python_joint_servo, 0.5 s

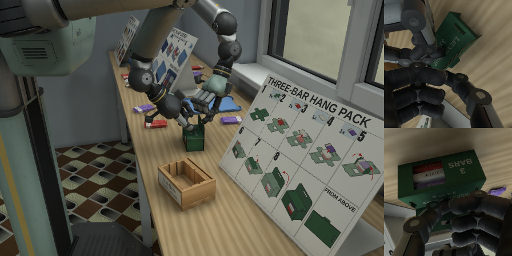R joints 101 -5 -130 125 -65 -53 126, 438 16 67, 63 20 -75, -13 98 15, 0, tips 0 -2 146, 23 11 108, 0 11 108, -23 11 108. L joints 98 20 -118 89 -52 33 27, 484 23 90, -33 -33 -88, 63 62 -47, 0, tips 0 -2 144, 23 -11 108, 0 -12 108, -23 -11 109. Torso joints 702. Base. Camera 428 -944 515, 1 90 -43, 100 -1 0
right.servo_j([1.756, -0.087, -2.269, 2.189, -1.134, -0.918, 2.201])
right.gripper.move(0.000)
right.move_thumb(0.000, -0.002, 0.146)
right.move_index(0.023, 0.011, 0.108)
right.move_middle(0.000, 0.011, 0.108)
right.move_ring(-0.023, 0.011, 0.108)
left.servo_j([1.704, 0.351, -2.058, 1.546, -0.915, 0.575, 0.471])
left.gripper.move(0.000)
left.move_thumb(0.000, -0.002, 0.144)
left.move_index(0.023, -0.011, 0.108)
left.move_middle(0.000, -0.012, 0.108)
left.move_ring(-0.023, -0.011, 0.109)
torso.move(0.702)
base.move(0.000, 0.000, 0.000)

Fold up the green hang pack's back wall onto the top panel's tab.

right.servo_j([1.945, 0.141, -2.125, 2.414, -1.200, -0.621, 2.324])
right.move_thumb(0.000, -0.001, 0.145)
right.move_middle(0.000, 0.011, 0.109)
left.servo_j([1.946, 0.456, -2.110, 1.722, -1.071, 0.455, 0.466])
left.move_thumb(0.000, 0.000, 0.145)
left.move_middle(0.000, -0.011, 0.108)
torso.move(0.700)
